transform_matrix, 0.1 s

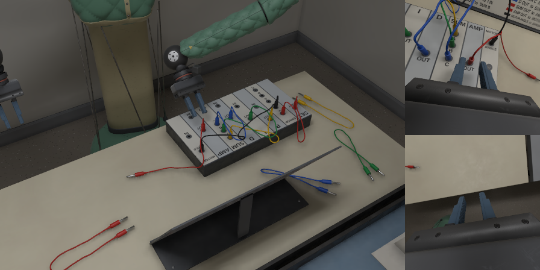R 684 -355 1034, 39 14 -91, 35 -94 0, 29. L 636 236 925, 71 25 -66, 35 -93 3, 29. Camera 1775 8 1938, -70 15 -70, 21 98 0
right matrix: 0.852 0.351 0.389 0.684 0.320 -0.937 0.144 -0.355 0.415 0.002 -0.910 1.034; gripper: 0.029
left matrix: 0.611 0.354 0.708 0.636 0.253 -0.935 0.249 0.236 0.750 0.027 -0.661 0.925; gripper: 0.029

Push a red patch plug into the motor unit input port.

right matrix: 0.852 0.351 0.389 0.684 0.320 -0.936 0.145 -0.355 0.415 0.001 -0.910 1.034
left matrix: 0.649 0.420 0.634 0.625 0.323 -0.907 0.271 0.229 0.689 0.029 -0.724 0.971
